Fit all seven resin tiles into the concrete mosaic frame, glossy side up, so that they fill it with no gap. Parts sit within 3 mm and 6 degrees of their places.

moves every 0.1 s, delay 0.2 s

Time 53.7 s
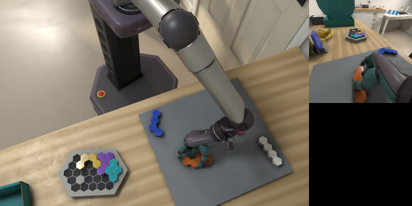C565 R531756309485584447404500528033t515512625i515577625m506543570r490540562l479539556e516654369

hold
R499498501t501519497m500500497r500501497l500500498
R499492501
R499484501500501500500m500500497r500501498l500501498
R496474500
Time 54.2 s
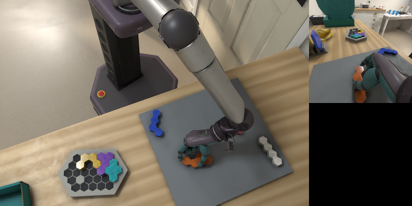C565 R531755309485584447404500528033t515512624i515577625m506544566r490540559l479539553e515653369

R490468499500503500500
R474464497500506500500m500501499r499501499l500501499
R459464495500510500500
R445469493500514500500
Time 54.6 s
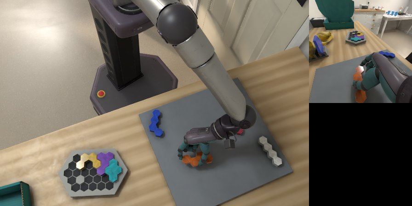C565 R530747309483583447405500530033t515512624i515577625m506544564r490541557l479540552e512646370

R439476492500516500500r500502499l500501500
R436485492501517500500
R435490491501517500500
R434495491500517500500
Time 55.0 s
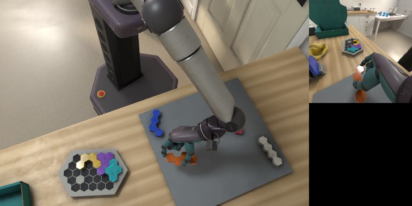C565 R511737307475583451411500545033t515512624i515577625m506544563r490542556l478541551e501639370

R433498491500517500500
R433502491500517500500
R434505491500517500500
R435509491500517500500
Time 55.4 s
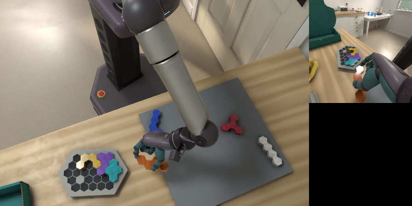C565 R487735304466584458422500563033t515512624i515577625m506544563r490543556l478542551e490639368

R436513492500516500500
R441518492500515500500
R449522494500513500500
R463523496500509500500
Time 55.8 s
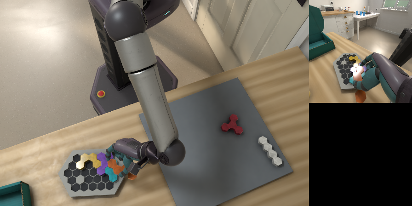C565 R464739301458584466436500577033t515512624i515577625m506544563r490543556l478542551e480646364

R477521498500506500500t500518498m500501500
R489514499
hold
hold
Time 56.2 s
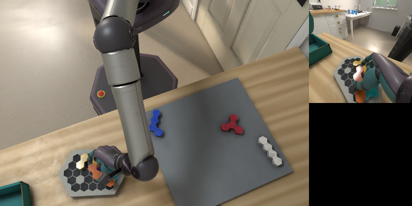C565 R451747299454584471445499584034t515512624i515577625m506545563r490543556l478542551e475654361

hold
hold
hold
R501499502
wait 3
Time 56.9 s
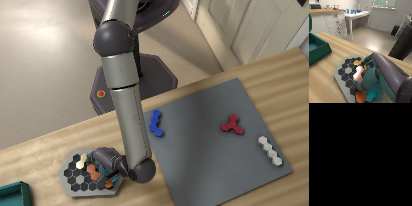C565 R451748299454584471446499584034t514512624i515577625m506545563r490543556l478542551e475654361

hold
R500499500
R500500499
R500501498499500501500
R499502498
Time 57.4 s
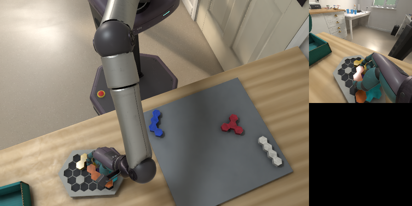C565 R451748299454584471446500584034t514512624i515577625m506545563r490543556l478542551e475655361

R499503499
R499504500
R500504500
R500504501
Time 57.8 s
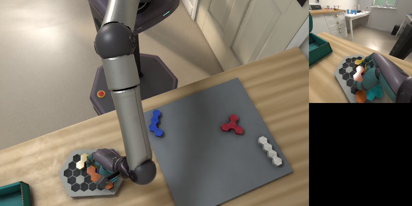C565 R450749298454583471446500584034t514512624i515577625m506545563r490543556l478542551e476656360

R501504501
R501505503
R501505503
R500505503
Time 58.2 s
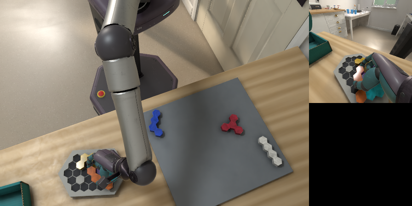C565 R451751298453583470446500584034t514512624i515577625m506545563r490543556l478542551e476658360

R500505502
R500506501
R500505501
hold
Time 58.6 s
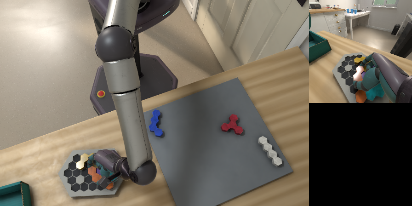C565 R451753298454583470446500584034t514512624i515577625m506545563r490543556l478542551e476659359

hold
hold
Rt501511499i501490499
Rt500501500i500499500
Rt500498500i500502500
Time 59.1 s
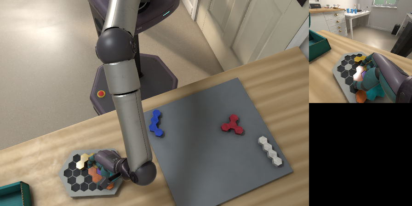C565 R451754298454583470446500584034t514512624i515577625m506545563r490543556l478542551e476660359

Rt500496500i500504500
Rt500494500i500508500m500499502r500499502l500499501
Rm500498506r500498504l501498503
Rt501500500m500498507r500497505l501497504
Ri501501500m500499507r500499506l501499505
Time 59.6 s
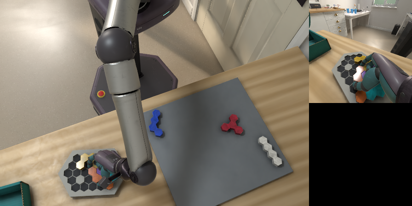C565 R451754298454583470446500584042t514507624i514584626m506545564r490542557l478541552e476659359

R500495501m500500505
R500484501i500499500m500500504r500501504l500500503
R503474502t500510500i500491500r500500503l500500503
R508469503500498500500t500503500i500498500r500499502
